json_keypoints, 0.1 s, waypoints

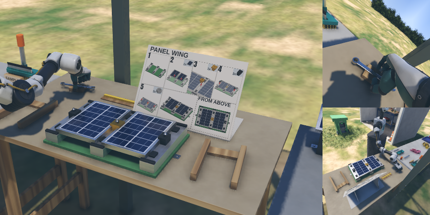R 600 -532 18, 19 5 -98, 96 -22 18, 16, tips 17 24 106, 17 68 108, 7 43 70, -10 41 60, -22 40 55. Base. Camera -1116 -808 811, 88 -6 -47, -5 -100 2
{"arm": {"points": [577.4, -537.5, 135.8, 583.1, -528.1, 14.9, 617.7, -536.1, 21.3], "thumb": [17.1, 24.2, 106.5], "index": [17.4, 67.8, 108.2], "middle": [6.8, 42.7, 70.0], "ring": [-10.0, 41.4, 60.0], "little": [-21.7, 40.0, 54.9]}, "base": [0.0, 0.0, 0.000]}

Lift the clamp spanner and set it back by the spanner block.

{"arm": {"points": [577.3, -537.7, 139.1, 580.4, -527.6, 17.9, 619.8, -536.7, 25.1], "thumb": [16.6, 20.0, 107.5], "index": [17.4, 68.1, 108.2], "middle": [5.8, 43.7, 73.0], "ring": [-9.9, 40.9, 64.3], "little": [-21.0, 38.3, 57.1]}, "base": [-0.1, 0.0, 0.000]}
